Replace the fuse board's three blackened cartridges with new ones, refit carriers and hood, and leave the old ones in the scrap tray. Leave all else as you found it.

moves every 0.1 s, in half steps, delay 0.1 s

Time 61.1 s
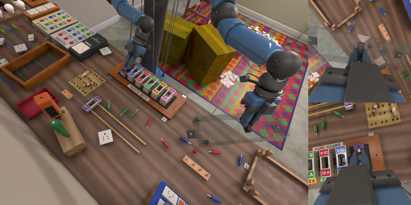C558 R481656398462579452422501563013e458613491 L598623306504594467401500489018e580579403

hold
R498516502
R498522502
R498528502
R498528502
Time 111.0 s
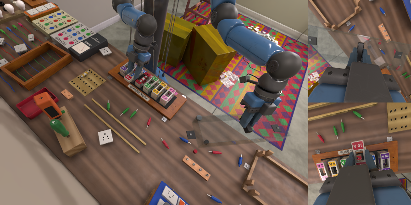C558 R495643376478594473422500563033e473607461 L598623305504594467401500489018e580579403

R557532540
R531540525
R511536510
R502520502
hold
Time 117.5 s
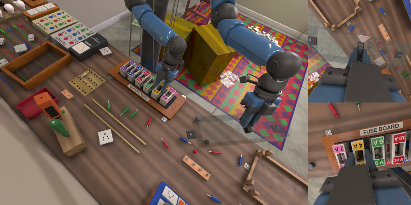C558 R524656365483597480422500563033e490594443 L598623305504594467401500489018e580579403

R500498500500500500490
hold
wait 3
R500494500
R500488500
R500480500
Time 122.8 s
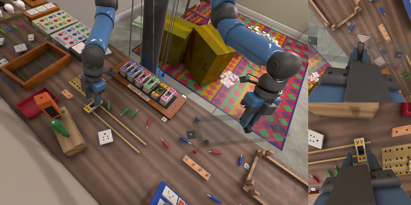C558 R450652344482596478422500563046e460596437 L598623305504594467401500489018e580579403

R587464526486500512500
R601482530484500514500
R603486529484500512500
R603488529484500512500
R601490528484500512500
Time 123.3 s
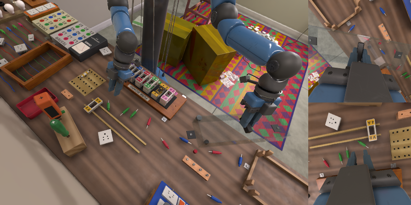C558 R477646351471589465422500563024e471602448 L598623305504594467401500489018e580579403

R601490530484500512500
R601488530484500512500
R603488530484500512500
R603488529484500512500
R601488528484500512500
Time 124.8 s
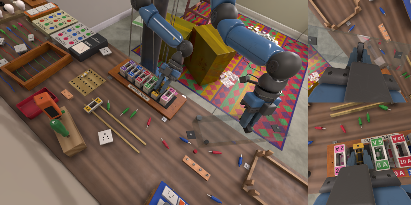C558 R523658364455571445422500563024e496596452 L598623305504594467401500489018e580579403

R500498502500500500476
hold
R498500500
hold
hold
R500498502
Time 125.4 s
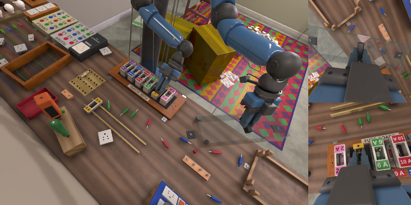C558 R523658364455571445422500563013e496596452 L598623305504594467401500489018e580579403

hold
hold
R500486500
R500470500
R500454502
R494442501
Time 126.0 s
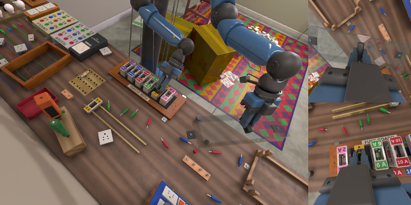C558 R523652363455571445422500563013e495597453 L598623305504594467401500489018e580579403

R468438496
R439444487500498500500
R412466482
R398488480498496502500
R392500479
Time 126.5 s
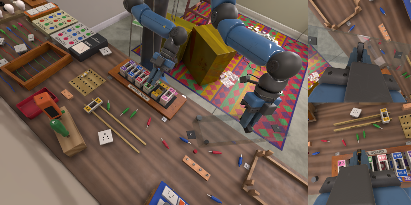C558 R506641360457571444421500561013e483603457 L598623305504594467401500489018e580579403

R392500479500496500500
R394500477500496500500
R396500477
R396500479500498502500
R396500479500496500500
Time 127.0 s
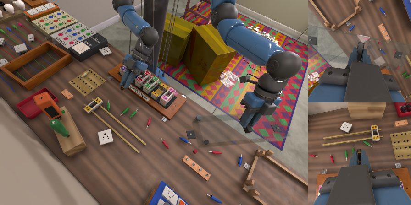C558 R477641354458571443419500559013e471607461 L598623305504594467401500489018e580579403

R394500479500496500500
R394498479498496500500
R396498479498496500500
R396498479500496502500
R394498479500496502500
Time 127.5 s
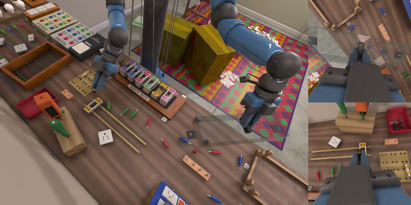C558 R448642348461571441417500555013e462608461 L598623305504594467401500489018e580579403

R394500479
R396500479500498500500
R396498477500496500500
R394498477500496500500
R394498479500496500500
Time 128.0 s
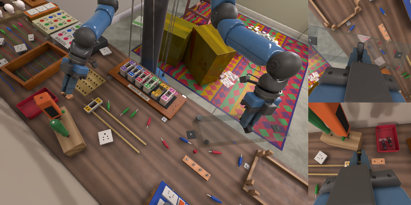C558 R418642341463571440415500552013e453606456 L598623305504594467401500489018e580579403

R396498479498496500500
R396500479498496500500
R396504479
R400510480500496502500
R421534485
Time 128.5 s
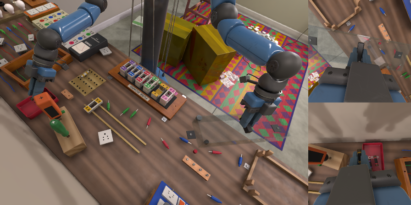C558 R390643336465570438413500549013e441600446 L598623305504594467401500489018e580579403

R449556491
R476554499
R494538501
R502520502
hold
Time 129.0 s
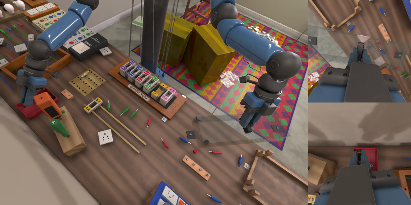C558 R382655334465570438413500549013e436596441 L598623305504594467401500489018e580579403

hold
hold
hold
R500518500
R500536500
R500544502
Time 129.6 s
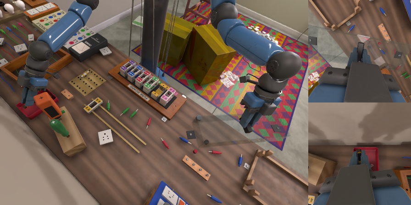C558 R382658334465570438413499549013e435594440 L598623305504594467401500489018e580579403

R500542502
R500532502
R500522502500500498510
R500510502500500498508
hold
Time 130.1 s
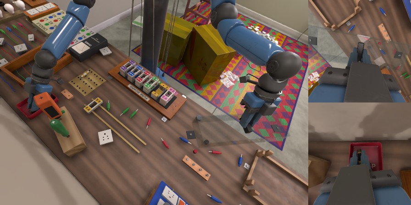C558 R382667334466571438413500549013e433591436 L598623305504594467401500489018e580579403

hold
hold
hold
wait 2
R500476500
R500450500
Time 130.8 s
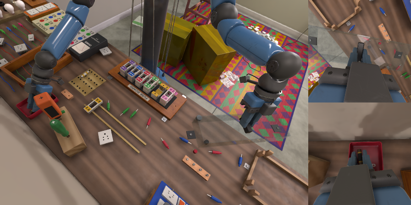C558 R382667334466571438413500549021e434592437 L598623305504594467401500489018e580579403

R502424502
R505408509
R520412529502500500500
R536428549504502499500
R549458567504504499500
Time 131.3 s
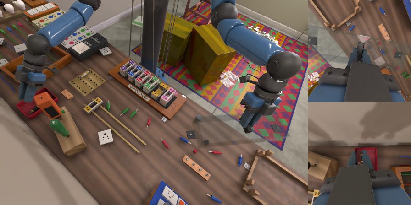C558 R386645338466571439413500549021e440601449 L598623305504594467401500489018e580579403

R557486581505506497500
R563502587505506497500
R563506585505504497500
R563508585505504497500
R561508585506506497500
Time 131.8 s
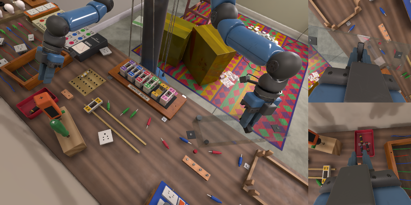C558 R402642360465575444415500553021e451610470 L598623305504594467401500489018e580579403

R563508587506506497500
R563508585505504497500
R561516583505504495500
R557528581507506495500
R542550560
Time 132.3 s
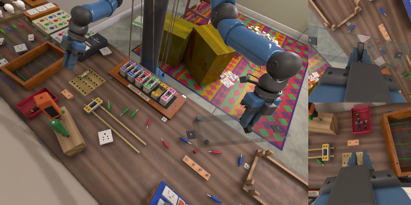C558 R419645383465579449418500557021e459613491 L598623305504594467401500489018e580579403

R527566538
R512558518
R503538505
R500520500
hold
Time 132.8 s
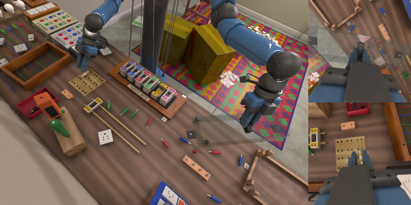C558 R424658390465580451418500558021e460613498 L598623305504594467401500489018e580579403

hold
hold
hold
hold
hold
R501514504
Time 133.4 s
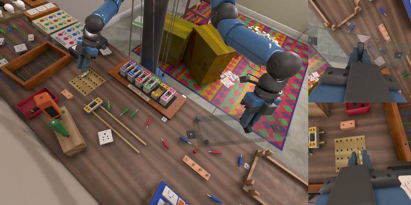C558 R424658390465580451418500558021e460613498 L598623305504594467401500489018e580579403

R505526507
R505530507
R503526505
R500524502
R500520500
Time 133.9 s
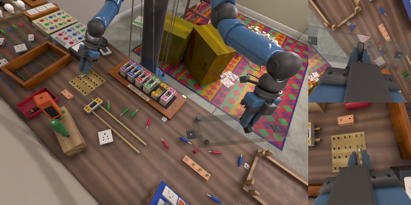C558 R425665391465580451418500558021e460613498 L598623305504594467401500489018e580579403

hold
hold
hold
R500500502500498500479
hold
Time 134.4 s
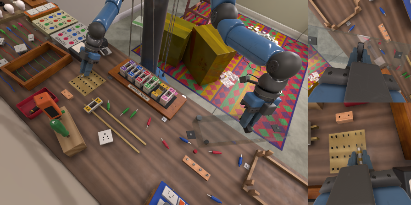C558 R425667391466580450418500557020e460613498 L598623305504594467401500489018e580579403

hold
hold
hold
hold
hold
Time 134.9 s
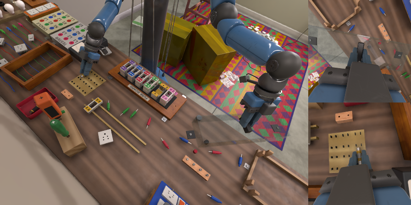C558 R425667391466580450418500557016e460613498 L598623305504594467401500489018e579579403

hold
hold
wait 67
R502500498500500500510
R502500498500500500505
hold
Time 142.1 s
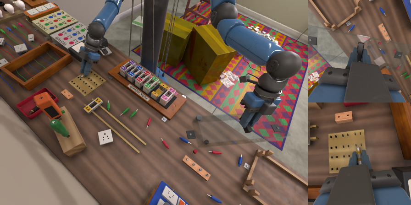C558 R425667391465580451418500557023e460613498 L598623306504594467401500489018e580579403

hold
hold
R500498502
R500496502500500500479
R500496502
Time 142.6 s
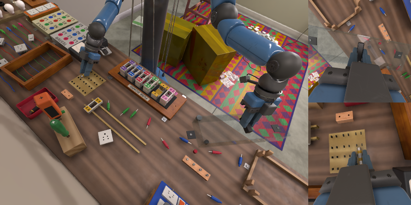C558 R425667391465580451418500557016e460613498 L598623305504594467401500489018e580579402

hold
hold
hold
hold
hold
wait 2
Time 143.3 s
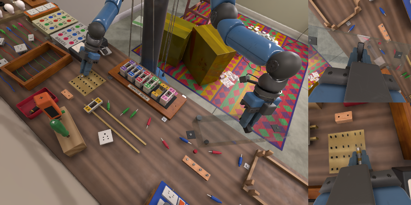C558 R425667391465580451418500557016e460613498 L598623305504594467401500489018e580579403

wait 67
R502496500500498500510
R502496500500498500508
hold
hold
hold
hold
hold
hold
R502496500
R500492500
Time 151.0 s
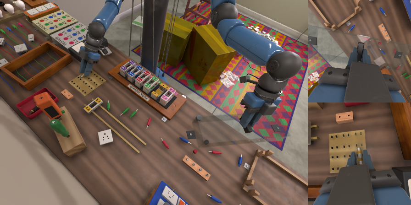C558 R425667391465580451418500557024e460613498 L598623305504594467401500489018e580579403

R500488502
hold
R500498502
hold
hold
R500506500
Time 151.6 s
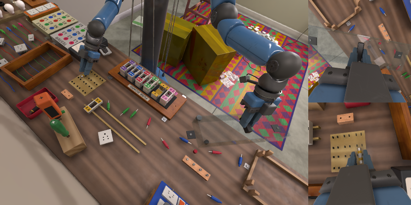C558 R425665391465580451418500557024e460613498 L598623305504594467401500489018e580579403

R498512500498500500476
hold
hold
hold
hold
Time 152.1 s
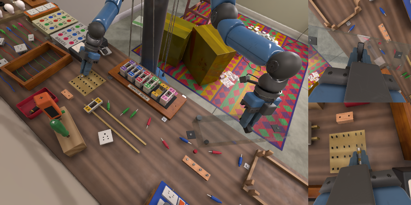C558 R425667391466580450418500557013e460613498 L598623305504594467401500489018e580579403

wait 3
R502498502
hold
R500498502
hold
hold
R500474500
R500444500
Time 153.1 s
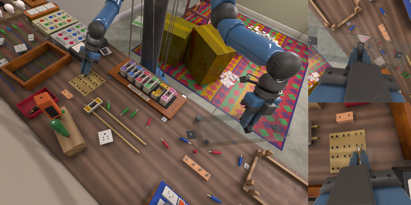C558 R425666391466580450418500557013e461613499 L598623305504594467401500489018e580579403

R504418501
R514404498
R542412490502502500500
R571436482
R592464477500502500500
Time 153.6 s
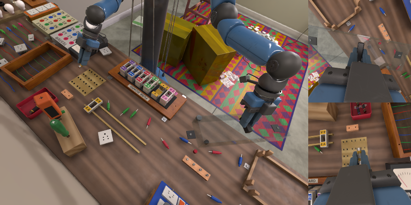C558 R431644389465580451418500558013e459613496 L598623306504594467401500489018e580579403

R603488474
R607498472500502498500
R607500472500502498500
R607500472500502500500
R607500474
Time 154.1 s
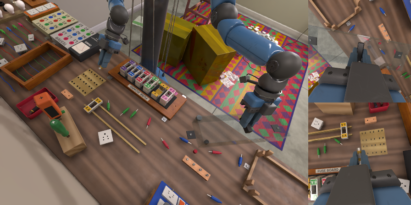C558 R460641382464580452420500559013e461613484 L598623305504594467401500489018e580579403

R607498474500502498500
R607498472
R607500472500502500500
R607500474
R607498474498502498500
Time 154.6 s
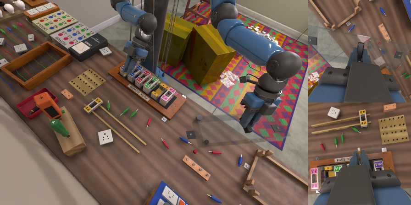C558 R489642374462579452421499561013e473609468 L598623305504594467401500489018e580579403

R607498474
R605498474500502498500
R602502476
R588520480
R565540485500500500500
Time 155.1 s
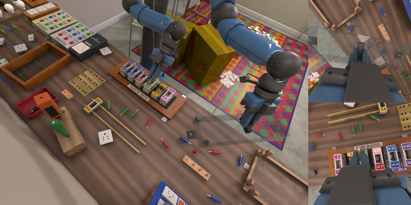C558 R518642366462580453422500563013e490600454 L598623305504594467401500489018e580579403

R533544493
R510536497
R500522502
hold
hold
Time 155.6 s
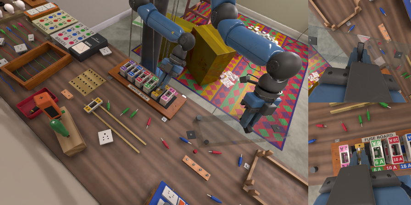C558 R525651365462580453422500563013e493597452 L598623305504594467401500489018e580579403

hold
hold
R498506502
R496512501
R496516501
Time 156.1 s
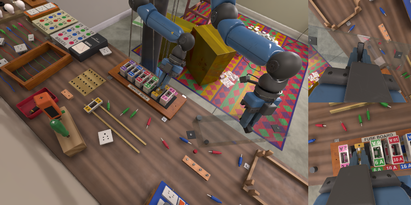C558 R524652365462580453422500563013e493597452 L598623305504594467401500489018e580579403

R498518502
R498516502
R498520502
R498520502502500498500
hold
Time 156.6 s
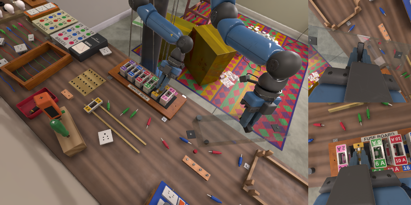C558 R524655364462579452422501563013e494597451 L598622306504594466401500489018e580579403

hold
R499524504
R499532506
R499534506
R497534506
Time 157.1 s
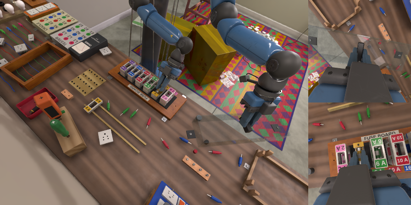C558 R524657364462579452422501563013e494596451 L598623306504594467401500489018e580579403

R497530506
R497526506
R499518506
R499510504
R499502504
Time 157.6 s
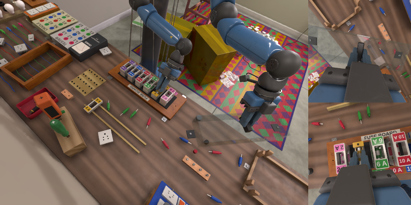C558 R524658364462579451422501563013e494597451 L598623306504594467401500489018e580579403

R499496504
R499494504
hold
hold
R499494504500500500510
R499494504500500500506
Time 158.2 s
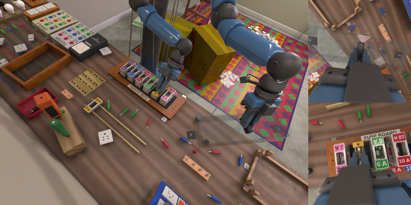C558 R524658364462580453422500563013e494597451 L598623305504594467401500489018e580579403

hold
hold
R500492502
R498484498
R495482493
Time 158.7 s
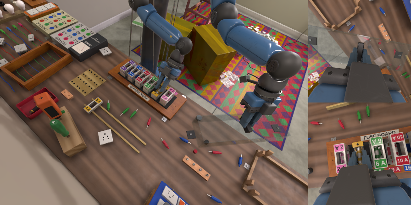C558 R524656365462580453422500563019e493597451 L598623306504594467401500489018e580579403

R489488488
R489494488
hold
hold
R500498502500500500481
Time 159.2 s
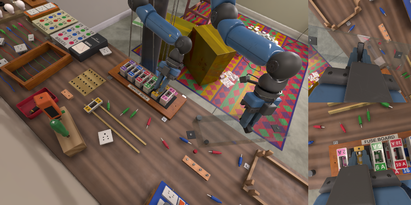C558 R522654362462580453422500563019e493597450 L598623305504594467401500489018e580579403

hold
hold
hold
hold
hold
R500500502
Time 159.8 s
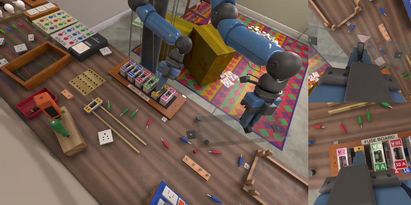C558 R522654362462580453422500563000e493597450 L598623305504594467401500489018e580579403

R500508502
R500518500
R500520500
R498526500
R498528500
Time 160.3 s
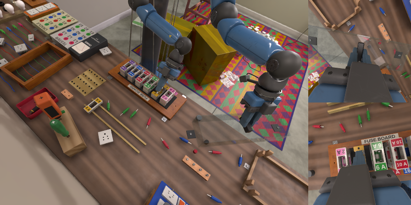C558 R522655363462579452422501563000e493596450 L598622306504594466401500489018e579579403

hold
hold
R498510500
R500492500
R500464500
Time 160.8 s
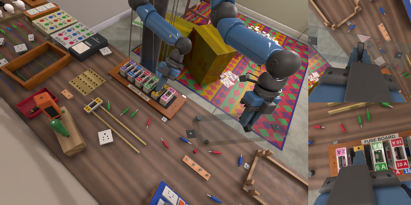C558 R522655363462579452422500563000e493597450 L598623306504594467401500489018e580580403

R496440499
R468440498503500496500
R439454489507500495540
R418478480509500493540
R407500475511500491540
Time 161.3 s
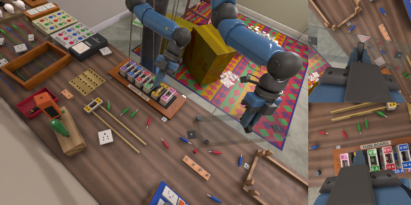C558 R514642360465582455422500563000e486600451 L598622306504594466401500489018e580579403

R403508472511500491540
R403508472511500491540
R405506475511502491528
R404506479511502491500
R402506476509500491500
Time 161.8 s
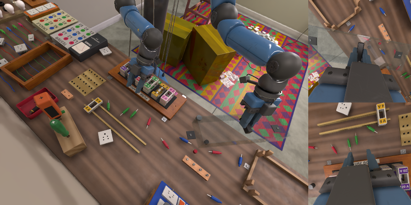C558 R487645353472589465423500563048e474601447 L598623305504594467401500489018e580579403

R403506474509500491500
R405506475511500491500
R405508475511500491500
R404512477511500491500
R410516477511500491500
